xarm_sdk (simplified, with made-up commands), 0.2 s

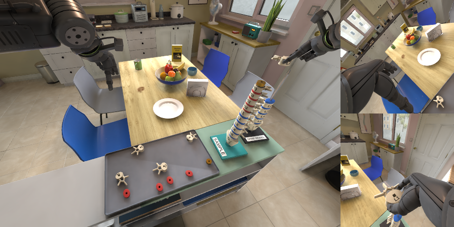R 578 -527 454, 43 32 -85, 59 -81 0, 22, tips 14 16 104, 13 62 105, 6 38 52, -9 36 47, -18 35 43. L 555 119 435, 0 0 -100, -100 0 0, 81, tips 13 10 103, 18 -89 104, 3 -90 105, -11 -90 102, -24 -88 86. Base. Head -8 44. Camera 135 -13 663, 71 -10 -70, -14 -99 0
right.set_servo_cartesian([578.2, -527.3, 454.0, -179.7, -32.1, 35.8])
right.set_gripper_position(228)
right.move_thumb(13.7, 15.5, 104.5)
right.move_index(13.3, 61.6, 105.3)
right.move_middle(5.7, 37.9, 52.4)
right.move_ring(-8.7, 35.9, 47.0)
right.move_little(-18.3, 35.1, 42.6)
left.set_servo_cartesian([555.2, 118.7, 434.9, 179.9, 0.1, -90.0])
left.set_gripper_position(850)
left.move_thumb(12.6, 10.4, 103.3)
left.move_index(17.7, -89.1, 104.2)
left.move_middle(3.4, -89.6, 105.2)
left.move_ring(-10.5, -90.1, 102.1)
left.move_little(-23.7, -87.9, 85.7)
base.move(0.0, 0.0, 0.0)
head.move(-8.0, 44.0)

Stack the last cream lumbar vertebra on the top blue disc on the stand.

right.set_servo_cartesian([575.0, -566.3, 438.4, -180.0, -31.8, 33.1])
right.set_gripper_position(66)
right.move_thumb(15.3, 34.4, 100.4)
right.move_index(14.3, 43.7, 101.0)
right.move_middle(5.7, 37.5, 53.0)
right.move_ring(-9.0, 35.3, 46.7)
right.move_little(-17.8, 34.6, 43.0)
left.set_servo_cartesian([555.4, 118.8, 434.7, 179.9, 0.0, -90.0])
base.move(0.0, -0.1, 0.0)
head.move(-8.1, 43.9)
